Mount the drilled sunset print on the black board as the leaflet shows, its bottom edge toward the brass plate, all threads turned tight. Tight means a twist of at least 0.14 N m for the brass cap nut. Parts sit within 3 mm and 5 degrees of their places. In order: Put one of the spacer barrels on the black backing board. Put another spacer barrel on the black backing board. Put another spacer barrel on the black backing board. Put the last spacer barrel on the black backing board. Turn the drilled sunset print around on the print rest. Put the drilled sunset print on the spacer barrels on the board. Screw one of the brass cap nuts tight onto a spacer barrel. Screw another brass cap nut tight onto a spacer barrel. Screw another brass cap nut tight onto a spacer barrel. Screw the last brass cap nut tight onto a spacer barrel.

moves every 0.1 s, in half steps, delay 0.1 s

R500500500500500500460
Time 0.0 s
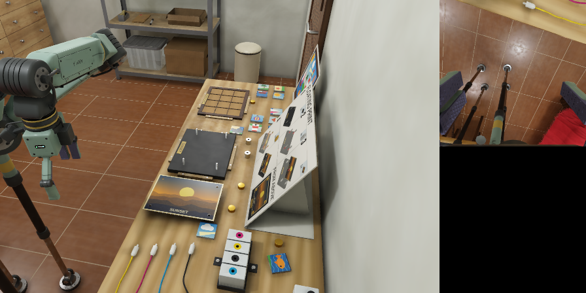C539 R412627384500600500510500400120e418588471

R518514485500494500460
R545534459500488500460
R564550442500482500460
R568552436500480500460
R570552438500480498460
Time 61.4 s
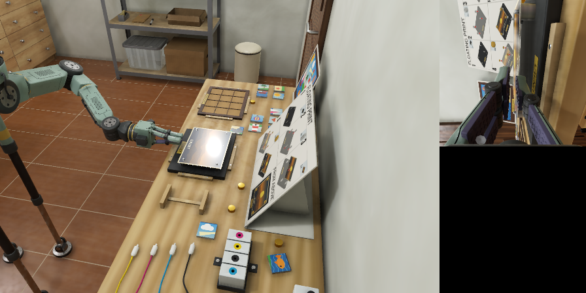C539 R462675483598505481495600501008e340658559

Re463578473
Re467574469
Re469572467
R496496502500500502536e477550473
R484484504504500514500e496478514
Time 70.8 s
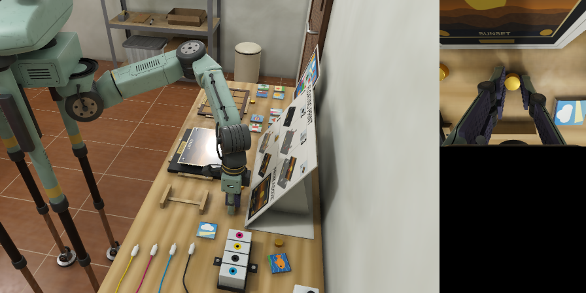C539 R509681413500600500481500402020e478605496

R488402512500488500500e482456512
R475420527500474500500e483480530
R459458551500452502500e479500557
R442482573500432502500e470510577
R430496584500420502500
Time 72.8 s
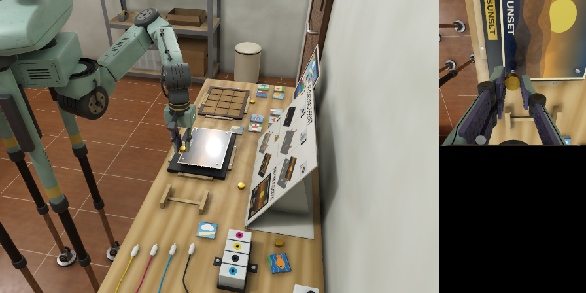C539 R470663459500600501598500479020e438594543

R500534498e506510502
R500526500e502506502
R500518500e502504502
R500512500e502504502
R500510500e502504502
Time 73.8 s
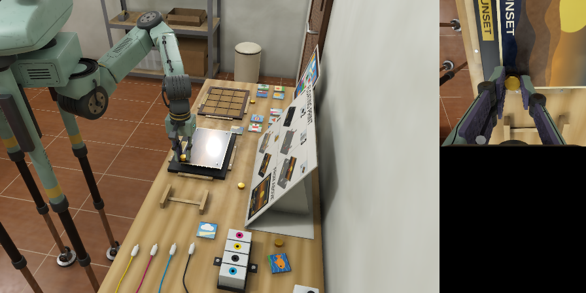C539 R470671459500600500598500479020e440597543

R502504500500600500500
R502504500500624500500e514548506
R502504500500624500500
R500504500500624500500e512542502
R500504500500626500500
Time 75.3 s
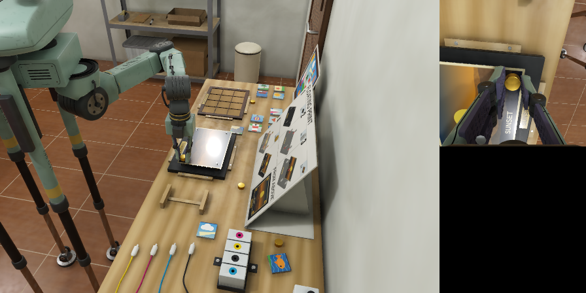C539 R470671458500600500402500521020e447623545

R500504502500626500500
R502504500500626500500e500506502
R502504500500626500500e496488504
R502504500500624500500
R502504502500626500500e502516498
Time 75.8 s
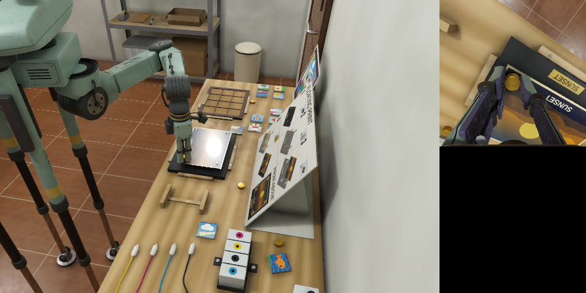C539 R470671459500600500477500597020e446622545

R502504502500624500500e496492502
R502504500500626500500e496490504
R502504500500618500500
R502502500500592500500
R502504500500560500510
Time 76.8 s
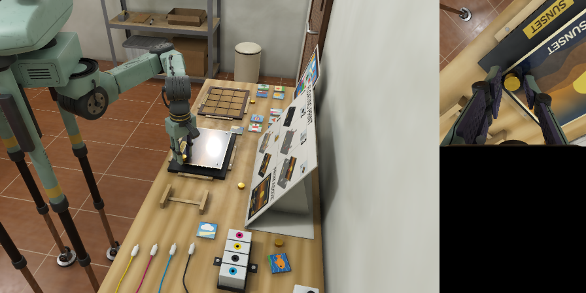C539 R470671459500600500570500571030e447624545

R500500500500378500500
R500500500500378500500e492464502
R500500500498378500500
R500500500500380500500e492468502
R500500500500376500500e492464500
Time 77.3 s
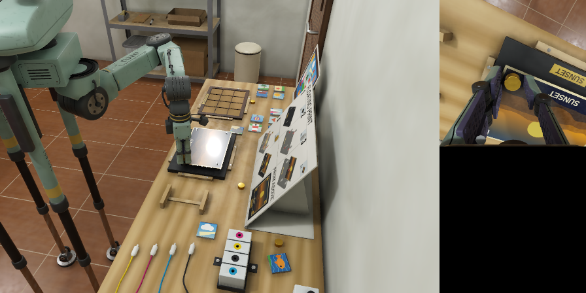C539 R470672459500600500467500595030e445616545

R500500498500378500500
R500500500500376500500e490462498
R500502500500376500500
R500500500500378500500e488458498
R500500500498378500500
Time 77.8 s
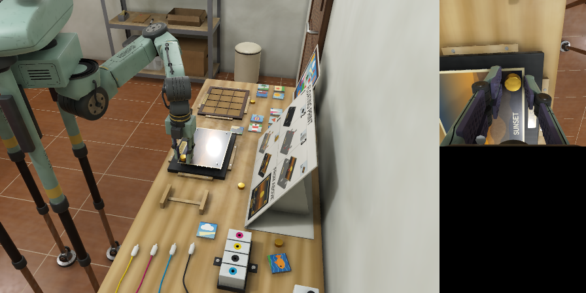C539 R470672458500600500400500501030e442605544

R500500500500380500500e488456494
R500502500500378500500e492472496
R502500500500374500500e498492498
R500500500498374500500
R500500500500378500500e502506502
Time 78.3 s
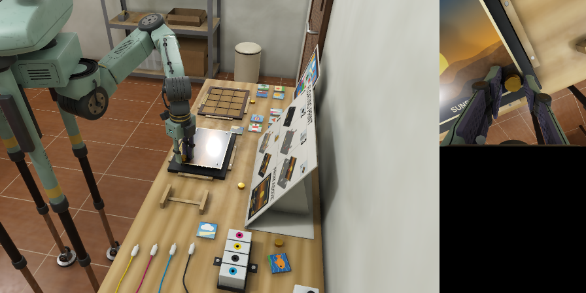C539 R470672459500600500454500411030e440598543

R500500500500378500500
R500502498500380500500e504512504
R500500500500376500500
R500500500500378500500e498494498
R502500502500378500500e500502500
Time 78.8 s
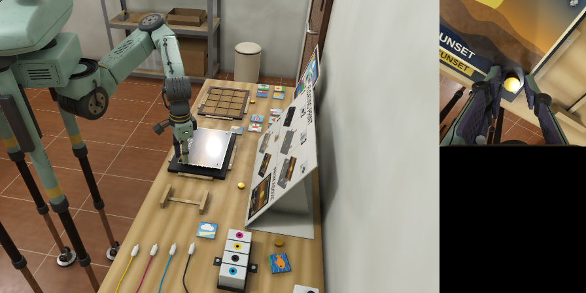C539 R470672458500600500551500414030e441599543

R500502500500388500482
R500502500500426500500
R500500500500476500500
R500500500500540500500
R500500500500592500500
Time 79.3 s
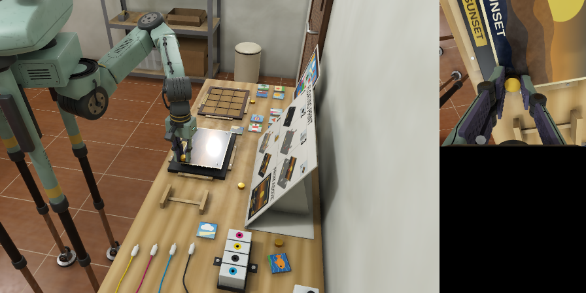C539 R470672459500600500591500459021e440598543

R500500500500616500500e510542508
R500500500500620500500
R500500500500620500500e508536506
R500500500500620500490
R500500500500618500500
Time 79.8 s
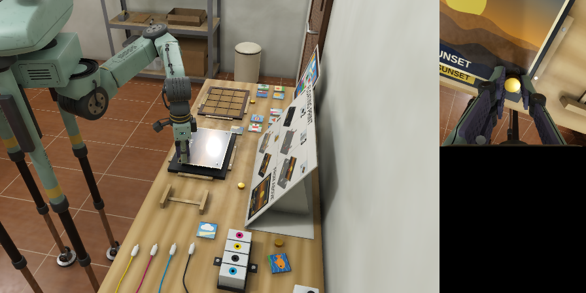C539 R470672459500600500500500400020e443610545

R500500500500622500500e508536502
R500500500500620500500
R500500500500620500500
R500500500500622500500e506530500
R500500500500618500500
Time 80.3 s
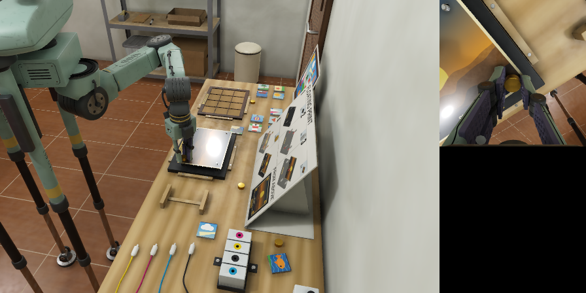C539 R470672459500600500411500454020e445619545

R500500500500620500500
R500500500500618500500e506530498
R500500500500620500500
R502500500500620500500e498492502
R502500500500620500500e496478502
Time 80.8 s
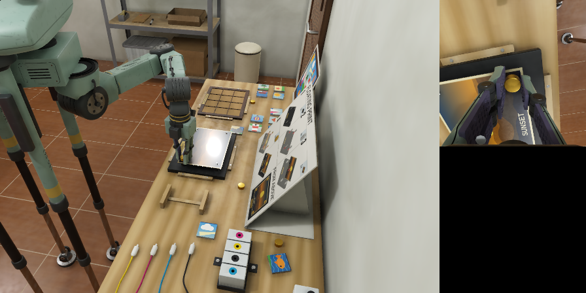C539 R470672459500600500412500548020e447625545

R500500500500620500500
R500500500500620500500e502514500
R500500500500620500500e498488500
R500500500500622500500e498486500
R500500500500618500500
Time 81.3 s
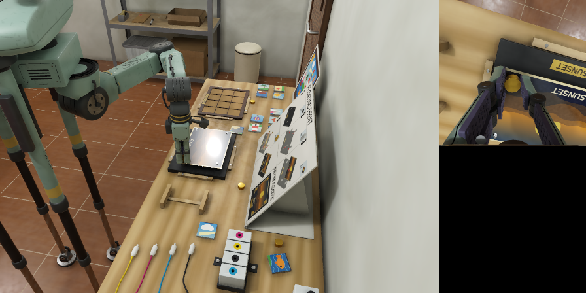C539 R470672459500600500502500600020e446623545

R500500500500620500500e506526496
R500500500500616500500
R500500500500588500500
R500500500500556500500e502508498
R500500500500528500500
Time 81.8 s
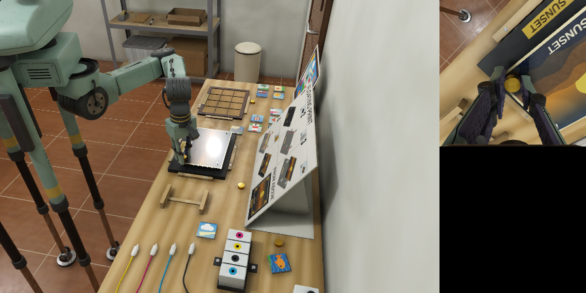C539 R470672459500600500582500557020e447628544

hold
hold
R500500500500498500510
R500500500500488500500
R500498500500446500500
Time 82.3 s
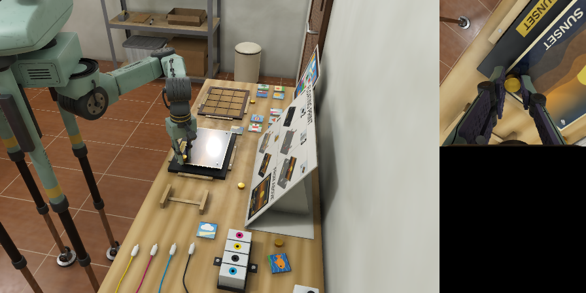C539 R470672459500600500586500552022e447628544

R500498500500404500500e496476502
R500500500500382500500
R500500500500376500500e494472504
R500500500500376500500
R500500500500376500500e492466504
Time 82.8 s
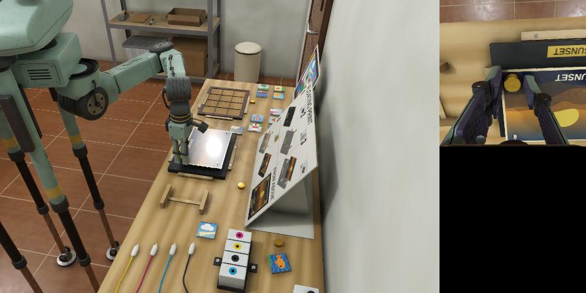C539 R470672459500600500511500599030e446624545

R498500500500378500500
R500498500500378500500e492466502
R500500500500380500500
R500500500500376500500e492464500
R500500500500378500500
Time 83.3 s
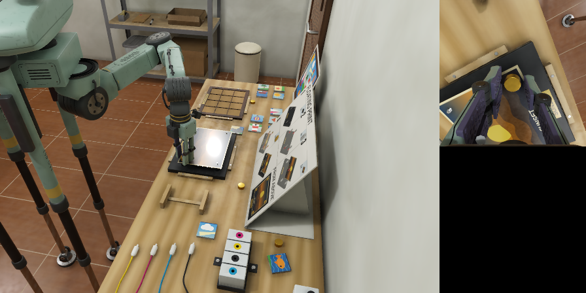C539 R470672459500600500416500555030e445615545

R500500500500376500500e490460498
R500500500500378500500
R500498500500376500500e488458498
R500498498498378500500
R500500500500380500500e488458496
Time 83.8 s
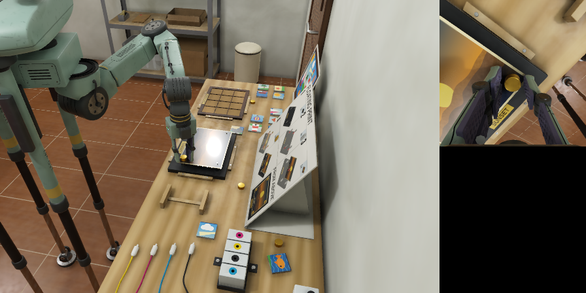C539 R470672458500600500420500440030e442603544

R500500500500378500500
R500500500500378500500e498492498
R500500500500376500500
R500500500500378500500e502510502
R500500500500378500500
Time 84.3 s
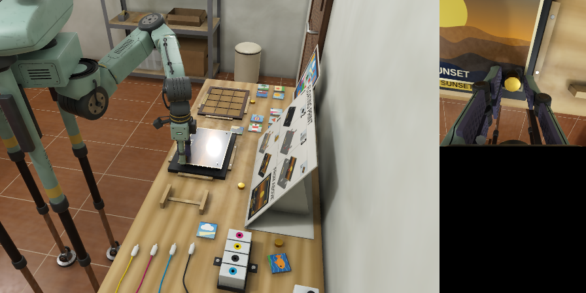C539 R470672459500600500507500400030e441599543

R500500500498376500500e496496500
R502498500500376500500e500502502
R500500500500384500482
R500500500500426500500
R500500500500478500500
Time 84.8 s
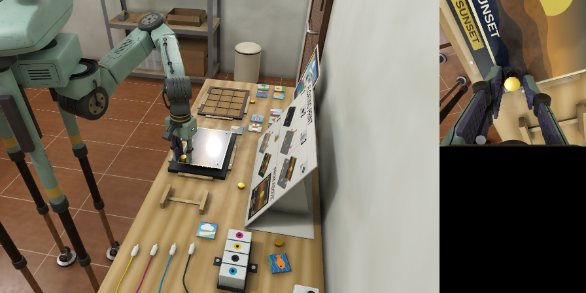C539 R470672459500600500591500458027e441599543

R500500500500540500500
R500500500500592500500
R500500500500616500500e510538508
R500500500500618500500
R500500500500622500490
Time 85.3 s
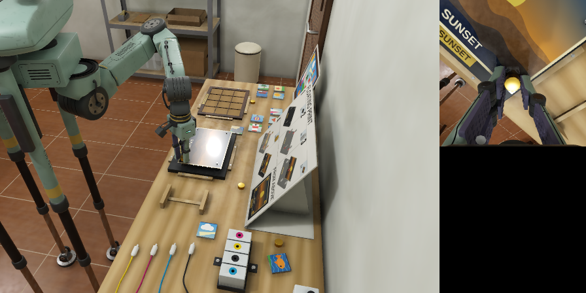C539 R470672459500600500551500414020e442603544

R500500500500620500500e510540504
R500500500500618500500
R500500500500618500500e508534502
R500500500500622500500
R500500500500620500500e506530502
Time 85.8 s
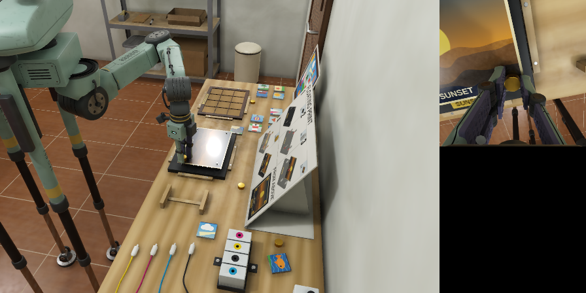C539 R470672459500600500448500414020e444614545

R500500500500620500500
R500500500500622500500e506530500
R500500500500620500500
R500500500500622500500e504530502
R500500500500618500500
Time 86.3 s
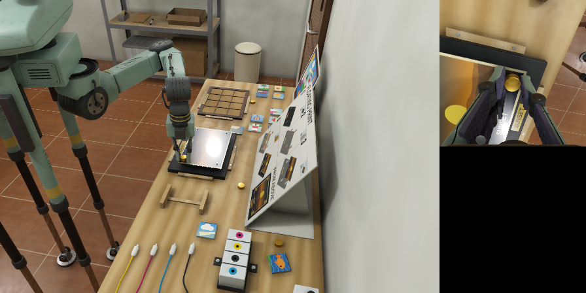C539 R470672459500600500400500506020e446622545

R500500500500622500500e496490504
R500500500500622500500e496482502
R500500500500620500500
R500500500500620500500e502516500
R500500500500622500500e498488500
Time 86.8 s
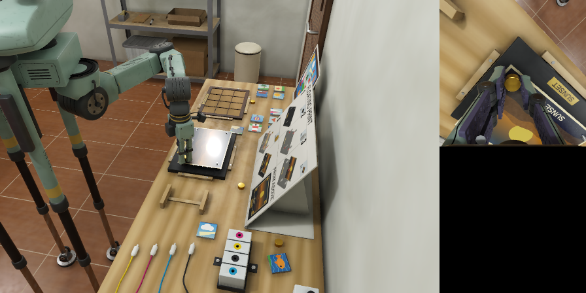C539 R470672459500600500460500592020e446624545

R500500500500618500500e498490500
R500500500500620500500e502510498
R500500500500622500500e504524498
R500500500500616500500
R500500500500588500500
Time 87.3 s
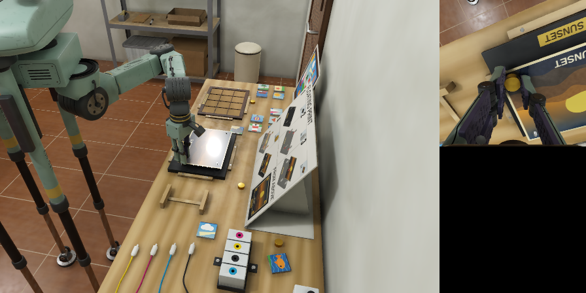C539 R470672459500600500570500571020e447627545

R500500500500556500510e502510498
hold
R500500500500498500500
R500502500500448500500
R500500500500404500500e496474502
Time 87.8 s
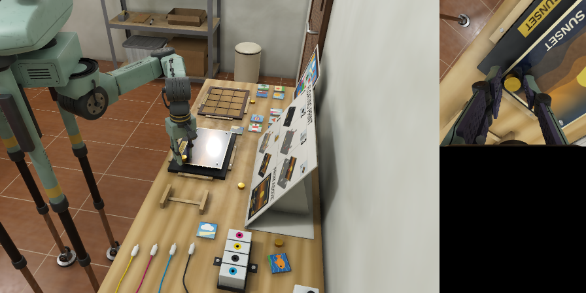C539 R470672459500600500582500557030e447628545

R500500500500380500500
R500498500500376500500
R500500500500378500500e494470504
R500500500500380500500
R500500500500378500500e492466504
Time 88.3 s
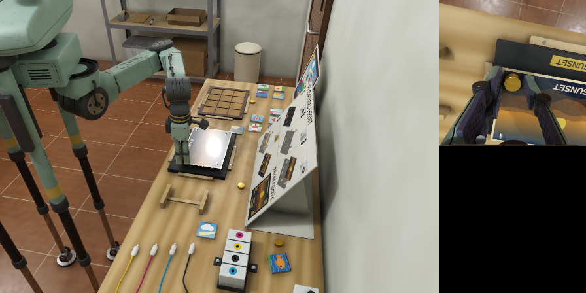C539 R470672459500600500490500600030e446622545

R500500500498376500500
R500498500498376500500e490466500
R498498500500376500500
R500500500500378500500e492462498
R500500500500378500500
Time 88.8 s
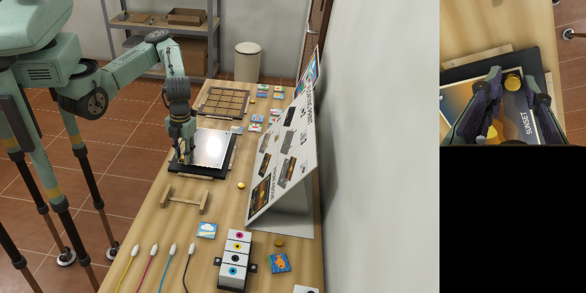C539 R470672459500600500406500534030e444613545

R500500500500380500500e492462496
R500500500500378500500
R500500500498378500500e488458492
R500500500498376500500
R500498500500376500500
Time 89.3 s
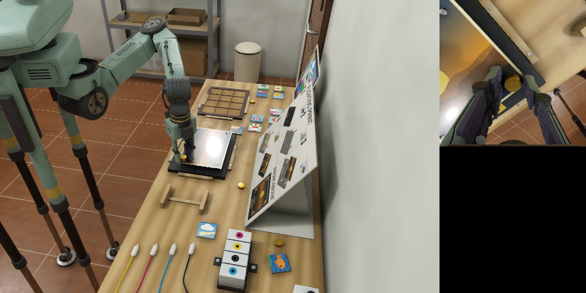C539 R470672459500600500427500431030e442603544

R500500500500378500500e498492498
R500500500500378500500
R500500500498378500500e500512504
R502498500500378500500
R500500500500378500500e502506502
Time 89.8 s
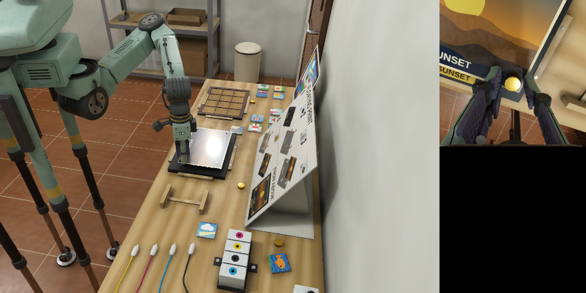C539 R470672459500600500530500405030e441599543

R500500500500378500500e502506500
R500500500498386500500
R502500500500428500500
R500500500500472500500
hold
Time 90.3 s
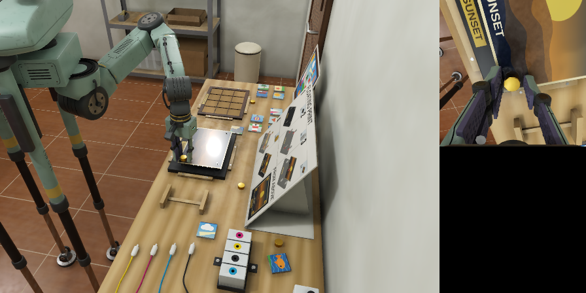C539 R470672458500600500593500462030e440598543

hold
R500500500500498500482
R500500500500504500500
R500500500500546500500
R500500500500592500500e510532504
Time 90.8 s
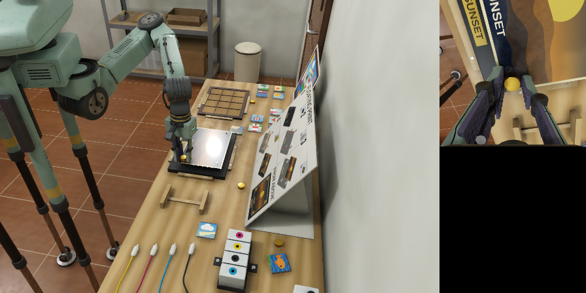C539 R470672459500600500591500459021e440598543

R500500500500614500500
R500500500500620500500e510538506
R500500500500620500500
R500500500500620500500
R500500500500618500500e508532502
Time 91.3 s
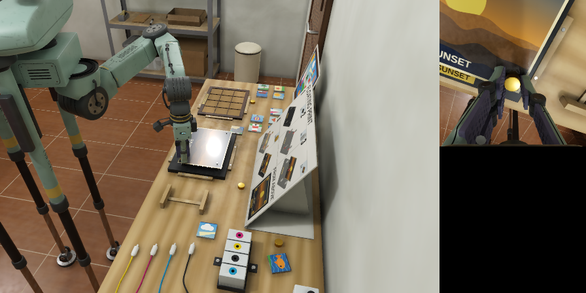C539 R470672459500600500511500401020e443608545

R500500500500622500500
R500500500500622500500
R500500500500622500500e508534500
R500500500500618500500
R500500500500620500500e506528500
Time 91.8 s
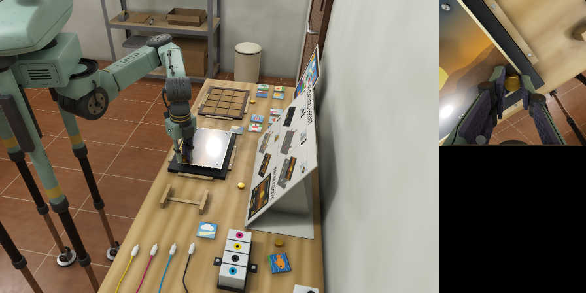C539 R470672459500600500417500445020e445617545

R500500500500618500500
R500500500500620500500
R500500500500620500500e504526500
R500500500500622500500e496488504
R500500500500620500500e494482506
